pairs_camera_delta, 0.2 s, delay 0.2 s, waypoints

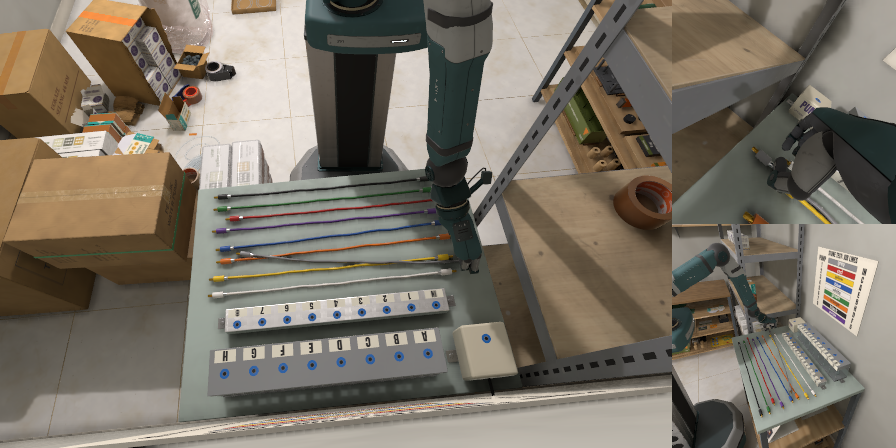R 290 75 836, 21 44 88, 18 86 -47, 6, tips 18 31 105, 19 60 106, 7 44 73. Base. Camera 827, -3 -44 -90

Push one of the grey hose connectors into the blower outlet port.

position x=+0 y=+2 z=+4 rotation rx=-0.1 ry=+0.0 rz=+0.3 grip=+2 thumb thumb_x=+0 thumb_y=+0 thumb_z=+1 index index_x=-1 index_y=+3 index_z=+1 middle middle_x=+0 middle_y=+0 middle_z=+2 | base forward=+0 left=+0 turn_left=+0.0
